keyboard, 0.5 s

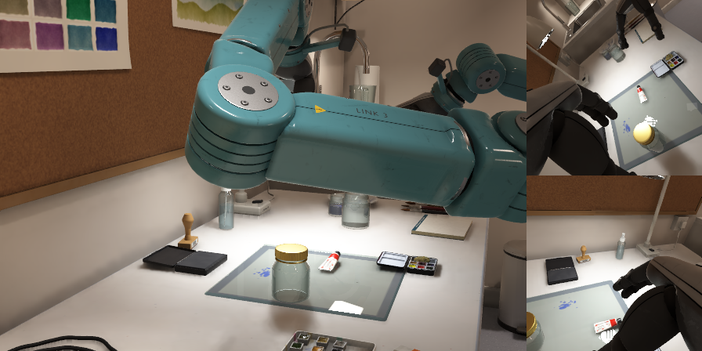R 227 170 1132, -47 85 -25, -44 1 90, 96, tips 15 -8 124, 21 102 125, 4 103 126. L 56 119 930, 0 100 0, -15 0 -99, 79, tips 15 0 124, 21 -94 126, 4 -95 125. Camera 424, 0 18 98, 100 -1 0

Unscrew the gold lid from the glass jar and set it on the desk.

R> a31 f69 s10 k9 q1 j18 L> a1 f40 w27 e21 z2
